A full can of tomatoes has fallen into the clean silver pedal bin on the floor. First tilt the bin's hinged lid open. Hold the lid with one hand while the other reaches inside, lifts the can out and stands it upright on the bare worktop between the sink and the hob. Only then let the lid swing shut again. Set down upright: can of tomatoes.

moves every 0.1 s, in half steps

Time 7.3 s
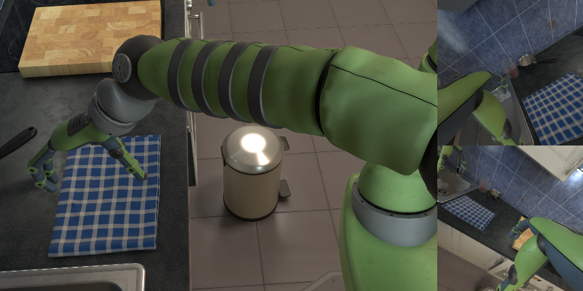C549 R507637468500600500400500495118t515472641i523610644m506610644e609568419 L445651367500600500600500505118t515527641i523390644m506390644e546574310

R503498497 L501498498m500501500
R507510504501504498500 L504498508506504499500t500496502i500505500m500505500
R517528511504510495500 L505498525514510502500
R529552524508516491500 L507500548524518502500i500505500m500505500
R539574535509524486500 L512500567533524504500t500495501i500505500m500505500
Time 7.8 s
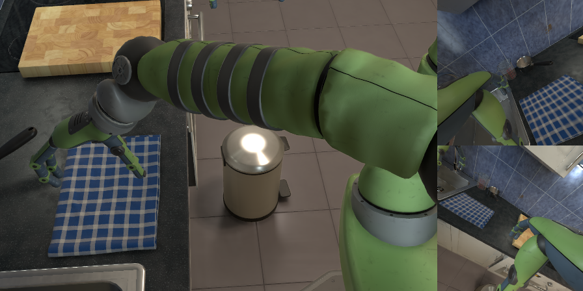C549 R509640470502600501400502498118t515472641i523610644m506610644e608568418 L445651370500600505600500502114t515523642i523395644m506395644e545573309

R546590541511528483500 L511500580540528505500t500496501i500501500m500501500
R551600545513530482500 L512500588544530503500t500489503i500506501m500503500
R554604548514532480500 L511502590546532504500t500499500i500502500
R553606549514532480500 L511502593547532503500t500493502i500506501m500504500
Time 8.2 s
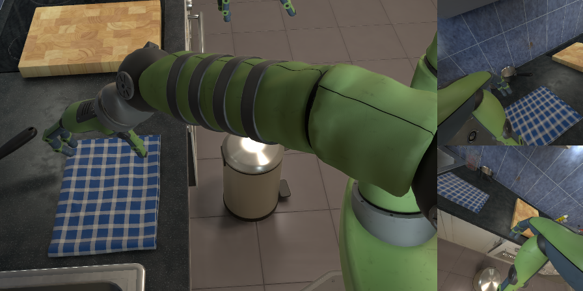C549 R516654477511599506401511513118t515472641i523610644m506610644e605567416 L447652384500597525599503487101t515515645i523400644m506398644e542574305

R554608550514532480500 L514506595549532504500t500484502i499512500m500507500
R554608550514532480500 L519510599549532504500t499500500i500502500m500501500
R554606550513534482500 L528514604547530506500t500508497i500495499m500498500
R555604553511538483500 L537520612547530506500
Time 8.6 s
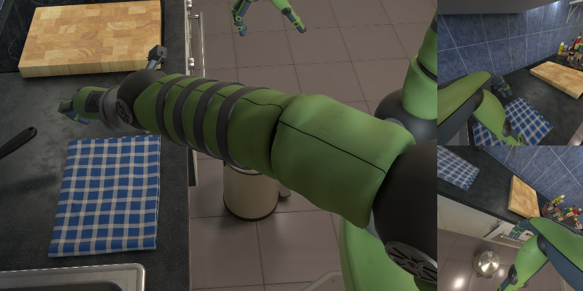C549 R525671485523597509407519531118t515472641i523610644m506610644e595565417 L449653400504588547596510472095t515513645i523404644m506401644e534577300

R552600554510540485500 L548530618547528506500
R552596554507542488500 L558538624546528504500
R547588553505542491500 L565544625543526505500t500501499
R544578550502544494500 L575548625540522505500t500501499
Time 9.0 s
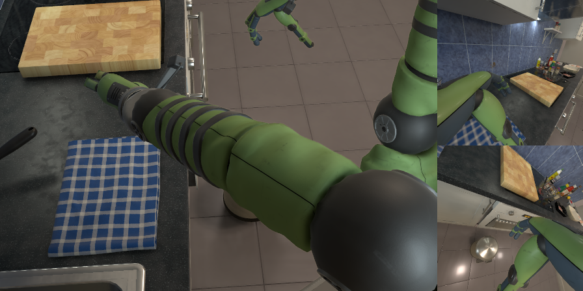C549 R533686493532595507417524550118t515472641i523610644m506610644e583564422 L457657419510576565590520462104t515518643i523400644m506400644e523585299

R538566548500544500500 L579554623539518504500
R534556544497544503500 L583562619537512502500
R529544543496544507500 L586570616535506498500
R525534539495544509500 L588578610534498494500e485556602
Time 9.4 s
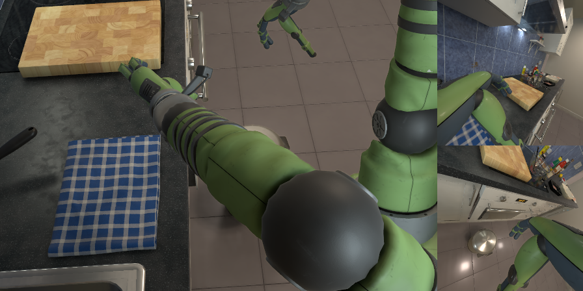C549 R538695500532595498431525568118t515472641i523610644m506610644e575566431 L469665438515562577587529460104t515519643i523400644m506400644e515594308

R522528536494544510500 L590584604532490487500e499554617
R521522534494544510500 L591590600530484483500
R521520534493544512500 L592598592528476479500
R520520532493544512500 L592602587526470478500
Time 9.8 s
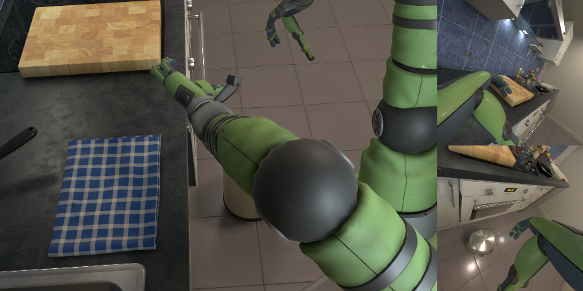C549 R540700505526596488447524581118t515472641i523610644m506610644e573568437 L482678455514548587591528470104t515519643i523400644m506400644e515603325

R520520532493542515500 L592606580525464474500
R520520532493542515500 L591608576523460472500
R521518531494542513500 L590608573523460470500
R520518529493540512500 L589608571522460471500
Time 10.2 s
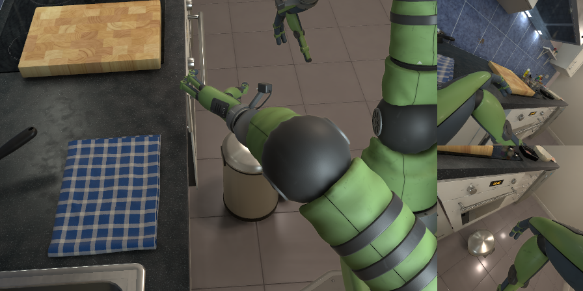C549 R542703509515597480464524590118t515472641i523610644m506610644e573570442 L494693467503535593598517490104t515519643i523400644m506400644e520615344

R518516525494536510500 L581596565520464473500
R515512520495530509500 L567582554516470477500
R511508515496520507500 L549556535511478483500
R506502508499512504500 L529532519
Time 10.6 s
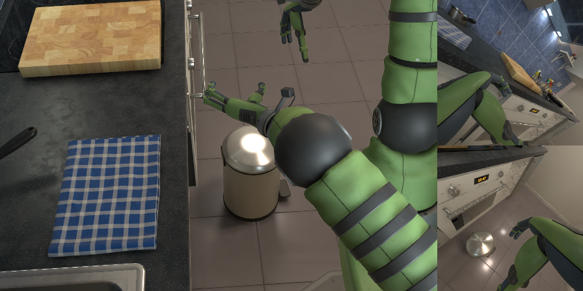C549 R544706513506597475478526594118t515472641i523610644m506610644e573572446 L504706477491527596600504508104t515519643i523400644m506400644e525629358

hold
hold
hold
L503498500
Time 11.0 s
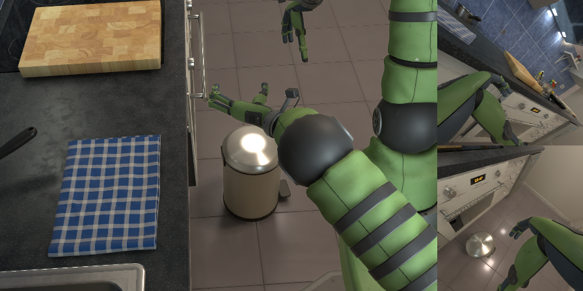C549 R544706513505597475480526595118t515472641i523610644m506610644e574572447 L506708478489526596599502511104t515519643i523400644m506400644e526631360

hold
hold
R503498497
R503496497 L503496500
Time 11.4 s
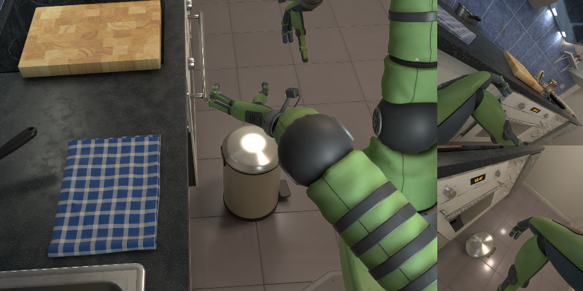C549 R544706513505597475480526595118t515472641i523610644m506610644e574572447 L506708478489526596599502511104t515519643i523400644m506400644e526631360

L503494500
R503496497
hold
hold
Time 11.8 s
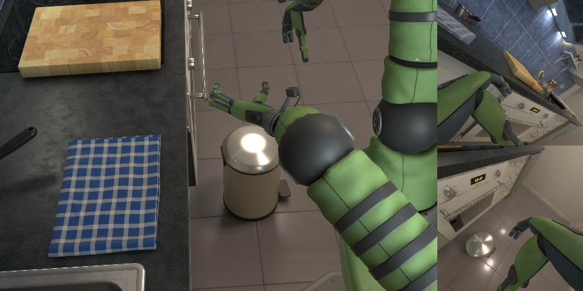C549 R544706513505597475480526595118t515472641i523610644m506610644e574572446 L506707478489526596599502511104t515519643i523400644m506400644e527631360

hold
R501500498 L503500497
R501506498e500510503 L501506498e503508503
R501514498e500518503 L501514498e503516503
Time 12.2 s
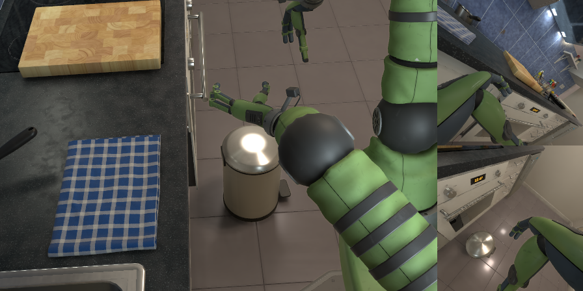C549 R544706513505597475480526595118t515472641i523610644m506610644e574572447 L506707478489526596599502511104t515519643i523400644m506400644e527631360

R501524498e500530503 L501526498e503528503
R501534498e500540503 L501534498e502538501
R501546498e500550503 L501546498e502550501
R501556498e501558506 L501556498e502560501
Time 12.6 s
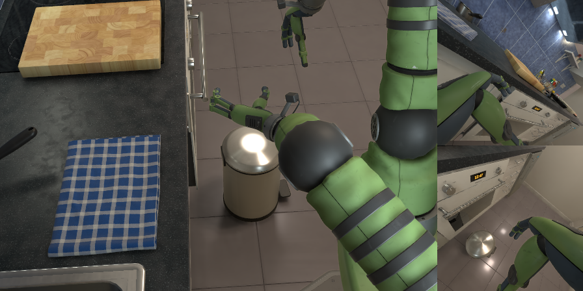C549 R544711513505597475480526595118t515472641i523610644m506610644e574577447 L506712478489526596599502511104t515519643i523400644m506400644e527635360

R501566498e502564510 L501566498e500568503
R501568498e501566511 L501568498e500570503
R501568498e501566511 L500568497e500568503
R501562498e501564506 L500562497e500566503
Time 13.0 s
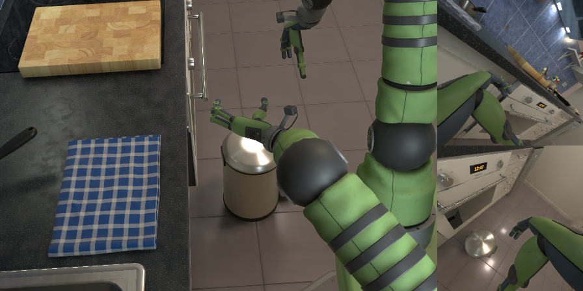C549 R544721513505597475480526595118t515472641i523610644m506610644e574587448 L506722478489526596599502511104t515519643i523400644m506400644e527645361

R500560497e500562503 L501560498e502564501
R503558497e500562503 L501558498e502562501
R501558498e502562504 L501560498e502562501
R501556498e500562503 L501558498e502562501
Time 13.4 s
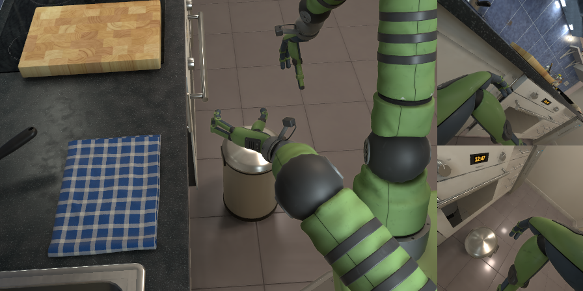C549 R544730513505597475480526595118t515472641i523610644m506610644e574596448 L506732478489526596599502511104t515519643i523400644m506400644e527654361

R501558498e500562503 L501560498e502562501
R501558498e499562502 L501556498e502562501
R501560498e500564503 L501558498e502564501
R501562498e501564506 L501560498e502566501
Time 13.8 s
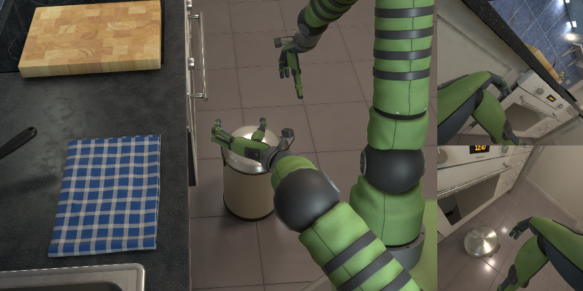C549 R544739513505597475480526595118t515472641i523610644m506610644e574605448 L506741478489526596599502511104t515519643i523400644m506400644e527663361

R501560498e501564506 L501560498e500564503
R501558498e502562504 L501560498e500562503
R501556498e500560503 L501556498e502560501
R501554498e499560502 L501556498e502560501
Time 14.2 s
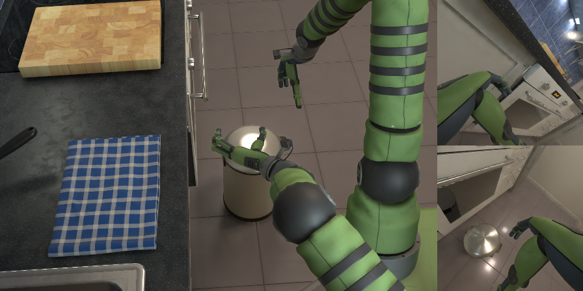C549 R544748513505597475480526595118t515472641i523610644m506610644e574614448 L506750478489526596599502511104t515519643i523400644m506400644e527673361

R501554498e500560500 L501554498e500560500
R501556498e500562503 L501558498e500562500
R501556498e500562503 L501556498e500562500
R501558498e499562504 L501558498e502562501
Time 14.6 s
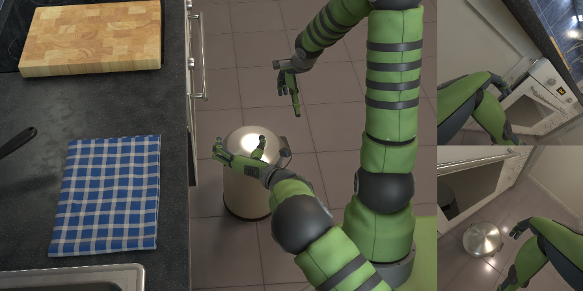C549 R544756513505597475480526595118t515472641i523610644m506610644e574623448 L506757478489526596599502511104t515519643i523400644m506400644e527681361

R501556498e500560503 L501556498e502560501
R501556498e500560503 L501556498e502560501
R501556498e500560503 L501556498e502560501
R501556498e500560503 L501556498e502560501
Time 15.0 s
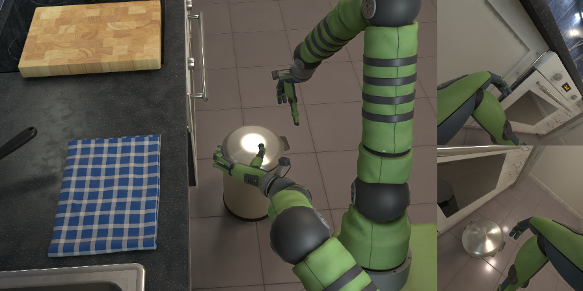C549 R544766513505597475480526595118t515472641i523610644m506610644e574631448 L506767478489526596599502511104t515519643i523400644m506400644e527690361

R500556500e500560503 L501556498e502560501
R500556500e500560503 L501556498e502560501
R500556500e500560503 L501556498e500560500
R501556498e500560503 L501556498e500562500
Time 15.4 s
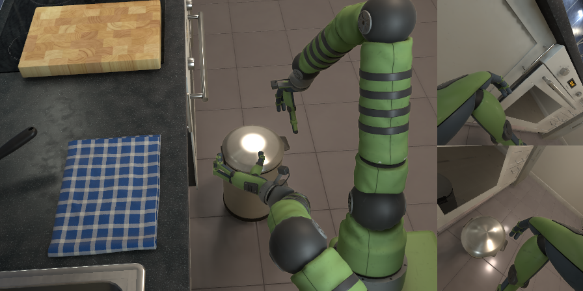C549 R544774513505597475480526595118t515472641i523610644m506610644e574640448 L506776478489526596599502511104t515519643i523400644m506400644e527699361

R501556498e500560503 L501558498e500562500
R501556498e500560503 L500558500e502562501
R501554498e500560500 L500554500e502558501
R501546498e499558494 L500546500e501554498
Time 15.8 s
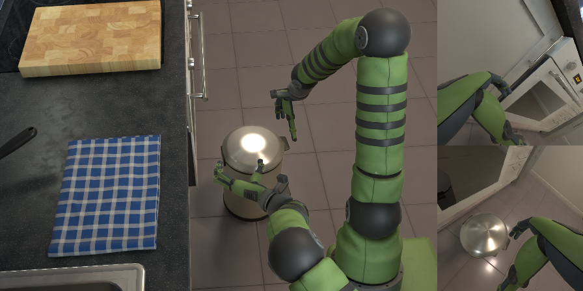C549 R544783513505597475480526595118t515472641i523610644m506610644e574649448 L506785478489526596599502511104t515519643i523400644m506400644e527708361

R501538498e499550492 L501536498e501544498
R501526498e499536494 L501526498e501532498
Re500522500
hold
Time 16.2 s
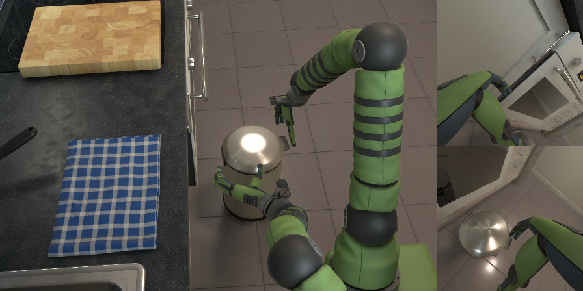C549 R544788513505597475480526595118t515472641i523610644m506610644e574655446 L506790478489526596599502511104t515519643i523400644m506400644e527713360

hold
hold
hold
hold
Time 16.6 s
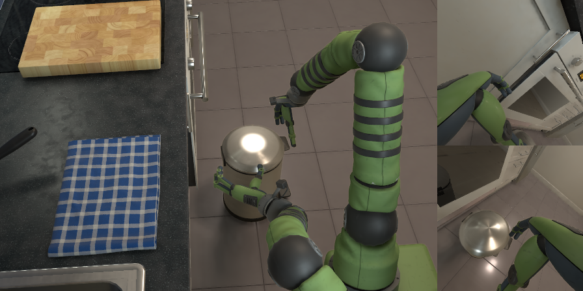C549 R544788513505597475480526595118t515472641i523610644m506610644e574655446 L506790478489526596599502511104t515519643i523400644m506400644e527713360

Rt503502501i500502500
Rt527519505i501514496m500508500
Rt563557496i502525490m499523498
Rt570594473i503538479m499543490
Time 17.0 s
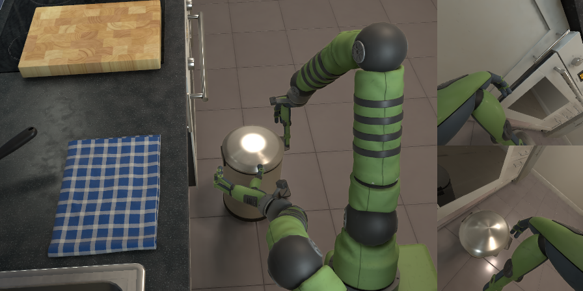C549 R544789513505597475480526595115t547493645i524624640m506621644e574655446 L506790478489526596599502511104t515519643i523400644m506400644e527713360

Rt535613449i503535475m498546483
Rt490594450i502523481m499533482
Rt473554470i501512489m499516487
Ri500505495m500509491
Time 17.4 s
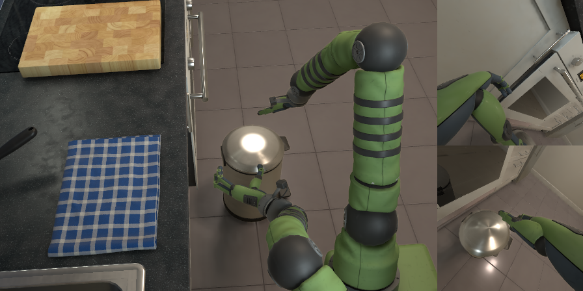C549 R544789513505597475480526595036t575614589i527660614m504668625e574655446 L506790478489526596599502511104t515519643i523400644m506400644e527713360

Rt488508497
R510506498500498500500t493505498
R528526492502492501500m500501499
R546546486504486501500
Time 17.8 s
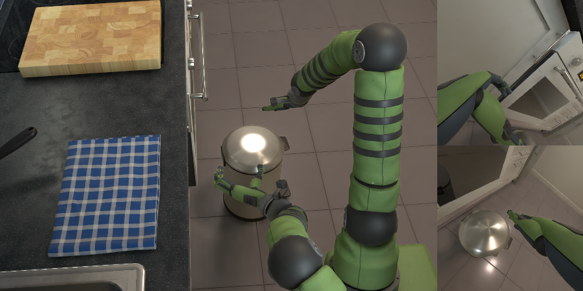C549 R545789513505597475479526594031t563622585i527662612m504674619e574655447 L506790478489526596599502511104t515519643i523400644m506400644e527713360

R554556482504484501500
R554556482504482501500
R552552484503484503500
R554554485503484503500
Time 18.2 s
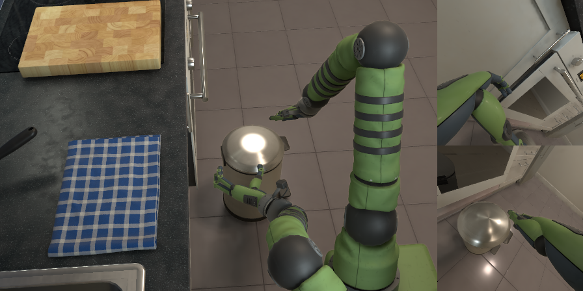C549 R553798510507597478471524593031t563622585i527662612m504674619e576658451 L506790478489526596599502511104t515519643i523400644m506400644e527713360

R568566481506480502500e556532549
R585584477507474504500e567544564
R600600471509470505500e573556574
R607608469509466505500e569568583
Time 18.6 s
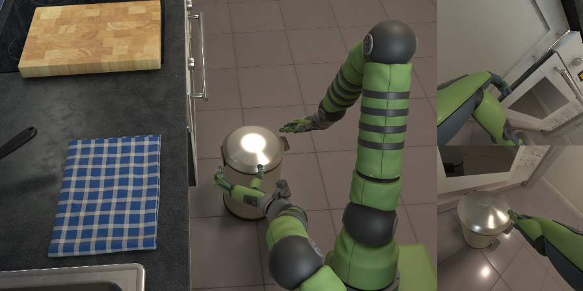C549 R564809508508598481460520589031t563622585i527662612m504674619e585663459 L506790478489526596599502511104t515519643i523400644m506400644e527713360

R606612466509466505500e560578587
R605614465509466505500e551588589
R590610473507468504500e538594589
R568604487507470504500e524596587
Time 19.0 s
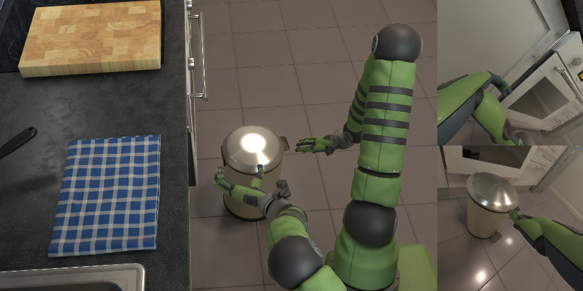C549 R580826504508599487445515582031t563622585i527662612m504674619e593675472 L506790478489526596599502511104t515519643i523400644m506400644e527713360

R529586509506478502500e505584575
R493566528504484501500
R461546540
R446530546
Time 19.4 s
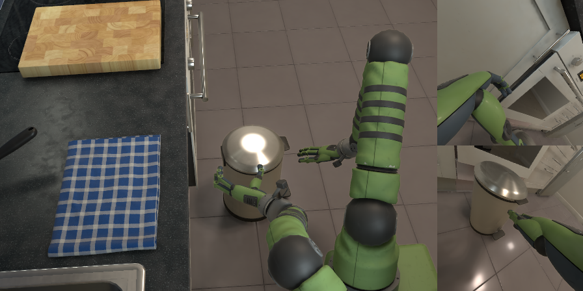C549 R582838506508599491436512576031t563622585i527662612m504674619e593686482 L506790478489526596599502511104t515519643i523400644m506400644e527713360

R440522547
R443516544
R457512532
hold
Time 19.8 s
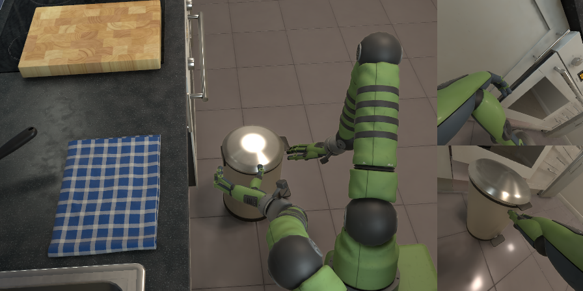C549 R574842513508599491436512576031t563622585i527662612m504674619e589690485 L506790478489526596599502511104t515519643i523400644m506400644e527713360

hold
hold
hold
R500498500
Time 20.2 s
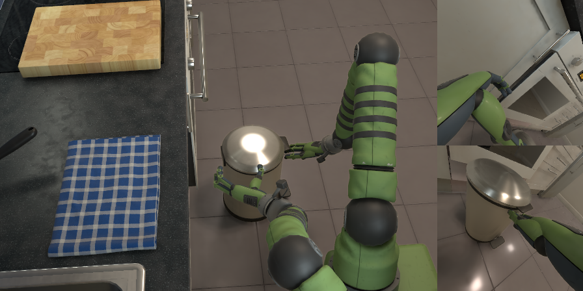C549 R572842514508599491436512576031t563622585i527662612m504674619e588690486 L506790478489526596599502511104t515519643i523400644m506400644e527713360

hold
hold
R499498502
hold
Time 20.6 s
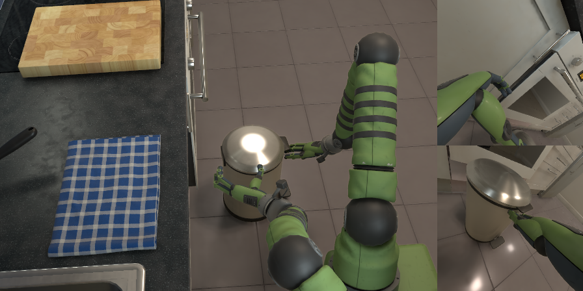C549 R572842514508599491436512576031t563622585i527662612m504674619e588690486 L506790478489526596599502511104t515519643i523400644m506400644e527713360

hold
hold
R500480500
R500460500
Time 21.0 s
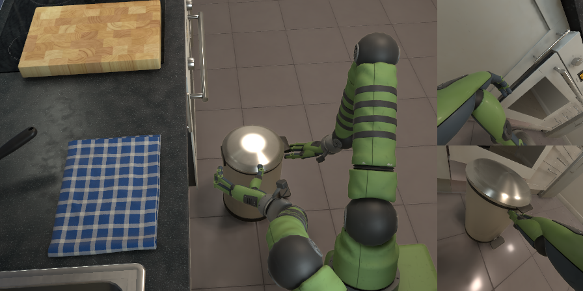C549 R572842514508599491436512576031t563622585i527662612m504674619e588690486 L506790478489526596599502511104t515519643i523400644m506400644e527713360

R497434500
R493416499
R483396499502498504500
R476382498505496504500
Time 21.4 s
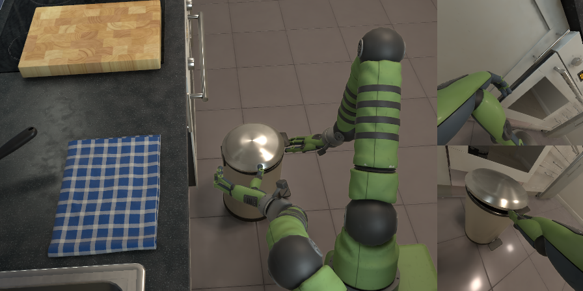C549 R571832514508599491436512576030t563622585i526661614m504674619e588681479 L506790478489526596599502511104t515519643i523400644m506400644e527713360

R463370498508492509500i502502498e472408412
R450366497514486512500
R433368496516484516500i503502498
R419376495517482517500i503501498
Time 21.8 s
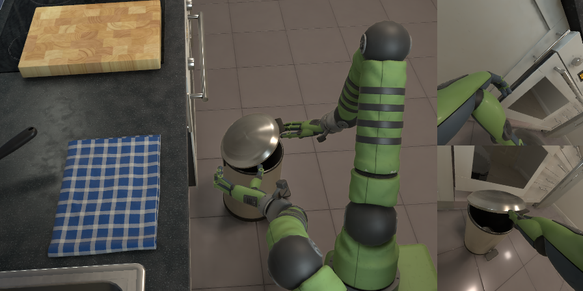C549 R566815515504600495433506574031t563622585i526662612m504674619e584667466 L506790478489526596599502511104t515519643i523400644m506400644e527713360

R401388493517482517500i503502497
R389402493516482518500i502501498
R377418491516482518500
R373434490516482518500
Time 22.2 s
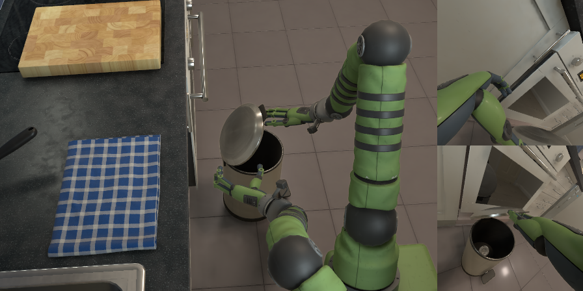C549 R549797514494600505426493567031t563622585i528663611m504674619e578659454 L506790478489526596599502511104t515519643i523400644m506400644e527713360

R377454491514484517500i501501499
R390470492513486516500
R404482493511488515500
R420490493510490513500i500501500
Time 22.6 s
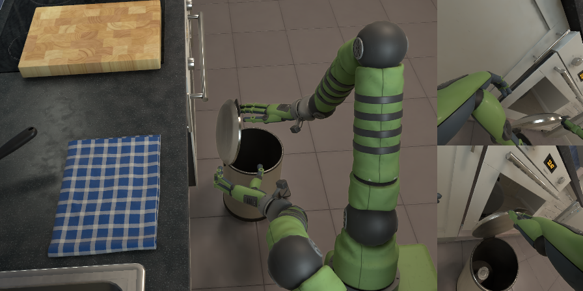C549 R531791513486598511422482560031t563622585i528663611m504674619e575658452 L506790478489526596599502511104t515519643i523400644m506400644e527713360

R451494496
R487498497i500499501
R526500493i500500499
R554504488500498500500i499500500
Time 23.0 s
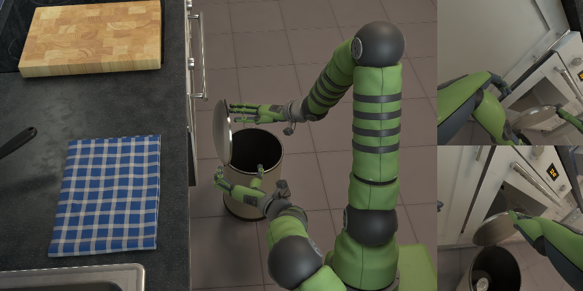C549 R526791513482597513421478558031t563622585i528663612m504674619e575659453 L506790478489526596599502511104t515519643i523400644m506400644e527713360

R573516488494502495500i499500500
R573528493486504486500
R546542507477508478500i500499501
R515550523469512472500
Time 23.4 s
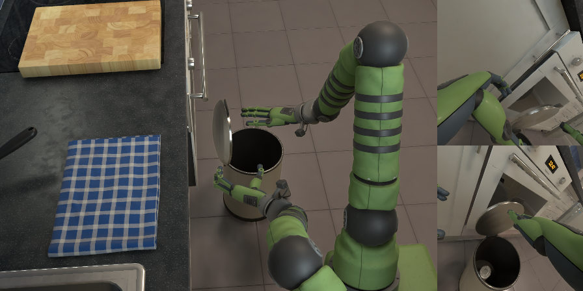C549 R535794512485598510421482559031t563622585i527662612m504674619e576659454 L506790478489526596599502511104t515519643i523400644m506400644e527713360

R491548529469512472500e506532549
R481542529473512473500
R483534527476510475500
R481530526481508479500
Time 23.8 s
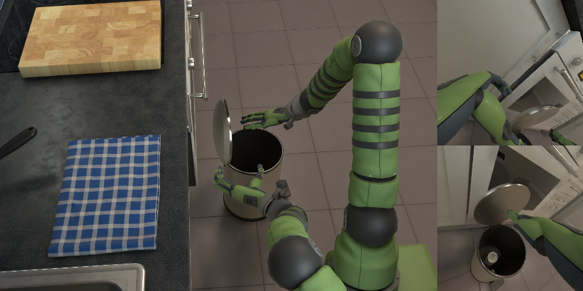C549 R535802515501600493424506565031t563622585i527662612m504674619e577664461 L506790478489526596599502511104t515519643i523400644m506400644e527713360

R483528527483508480500
R483526527484508482500
R484526523484508484500
R484526523484508484500
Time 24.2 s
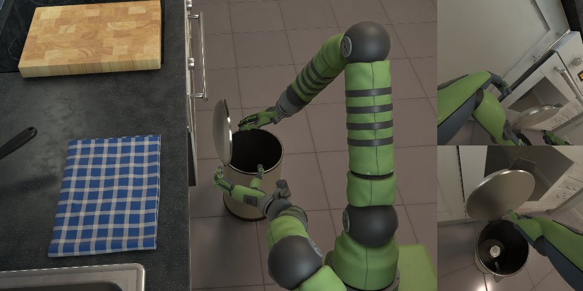C549 R533806518510598483428519566031t563622585i527662612m504674619e572668466 L506790478489526596599502511104t515519643i523400644m506400644e527713360

R486528520483508483500
R487524518486506483500
hold
hold
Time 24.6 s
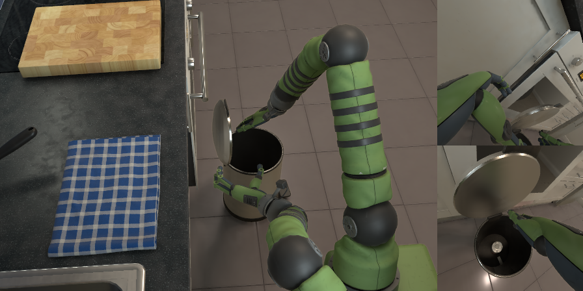C549 R531810521517595475432530567031t563622585i527662612m504674619e561672469 L506790478489526596599502511104t515519643i523400644m506400644e527713360

hold
hold
hold
hold
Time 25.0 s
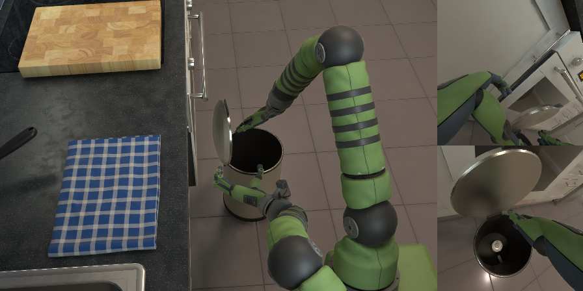C549 R531811521518595474433531567031t563622585i527662612m504674619e560672469 L506790478489526596599502511104t515519643i523400644m506400644e527713360

Rt503498501i500498502
Rt523479512i499488512m500492507
Rt529442534i498471522m501473519
Rt504405552i497460525m502455523
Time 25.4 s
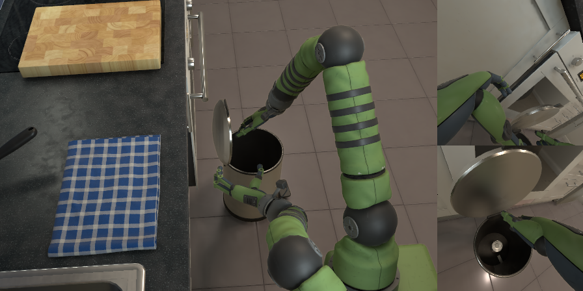C549 R531811521518595474433531567040t584601598i526649625m505663628e560672469 L506790478489526596599502511104t515519643i523400644m506400644e527713360

Rt451384547i498466517m502454516
Rt432407524i498476509m501465506
Rt446450505m500481501
Rt477476495m500492500
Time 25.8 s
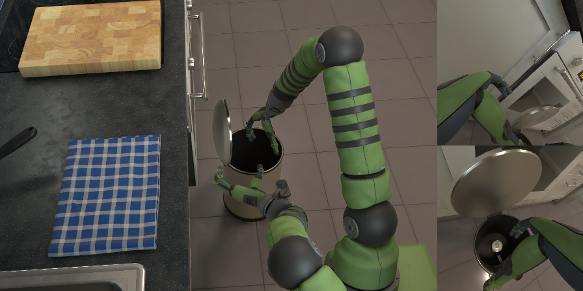C549 R531811521518595474432531567115t527482644i523611643m506613644e560672469 L506790478489526596599502511104t515519643i523400644m506400644e527713360

Rt488490497i500499501
Rt493498499i500498500m500499500 Lt500499500i500501500m500501500
R495504506498498499500t495507501i500494500m500495500 L496502515500500503500t500496502i500505500m500505500
R483514517496492499500 L485506540501500506500t500496502
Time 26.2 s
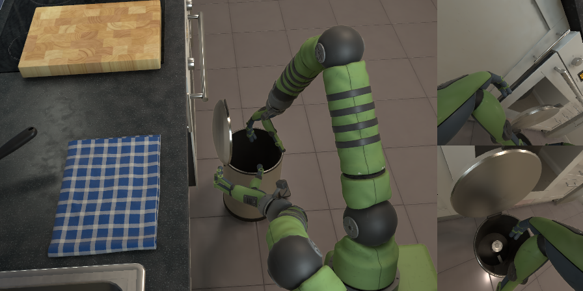C549 R531811521518595474432531567118t515475642i523608644m506609644e560672469 L506790478489526596599502511102t515518643i523401644m506401644e527714360

R470526530494486498500i500494500m500495500e457540529 L475512570499500510500t500497502i500505500m500505500
R460536539493480499500m500495500e442556538 L468516591499500510500i500505500m500505500
R457538539493480499500t500502501i500499501m500500499 L469518597499500510500t500496500i500505500m500505500
R461534535493482499500t500500501i500499501m500497500 L476518592499500507500t500494498i500505500m500505500
